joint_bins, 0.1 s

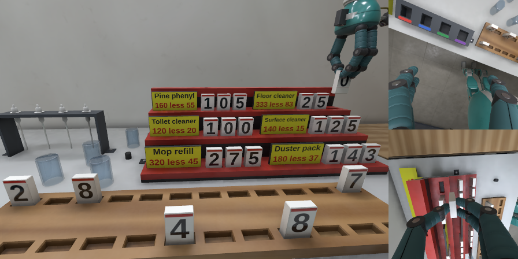R joints 103 86 -89 61 -73 97 15, 485 -544 218, -4 2 -100, -95 31 5, 7, tips 0 -13 145, 12 11 147, -12 12 147. L joints 135 96 -100 116 -61 96 -45, 361 320 295, 1 0 -100, 0 -100 0, 126, tips 0 75 145, 12 -74 147, -12 -74 147. Torso joints 471. Base. Head -21 18. Camera 195 -34 216, 89 -34 -31, -36 -93 0

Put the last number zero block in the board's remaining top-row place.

125 120 128 111 128 127 118 0 128 128 128 128 128 128 128 128 128 128 128 128 128 128 128 128 255 128 128 128 128 128 128 128 128 128 128 128 128 128 128 128
